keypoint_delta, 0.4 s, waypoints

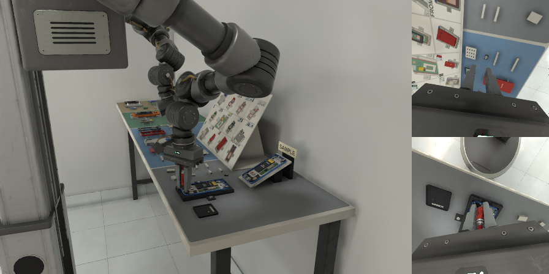R -65 391 814, 0 100 0, -81 0 58, 15. L -96 297 1141, 32 94 15, -90 35 -26, 22. Base. Camera 430, 0 29 96, 100 0 0

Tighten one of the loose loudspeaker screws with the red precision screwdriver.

R501499499488500509511500492 L500500501 B500500500
